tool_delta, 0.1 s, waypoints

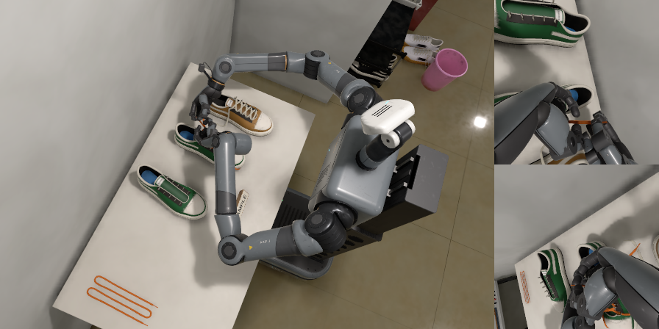R -39 1266 621, -11 14 -98, -50 85 17, 0, tips 17 40 107, 24 49 108, 6 45 64, -14 43 56. L -25 1303 630, -33 28 90, 48 -77 41, 3, tips 17 -32 107, 25 -60 109, 6 -44 75, -13 -40 67. Base. Camera 1452, 10 93 34, 99 -11 0

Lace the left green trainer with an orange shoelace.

R500501500500501501500t501504498i500496497m500500500r500499500 L500500500500499502497t500494500i499507500m500500499r500500500
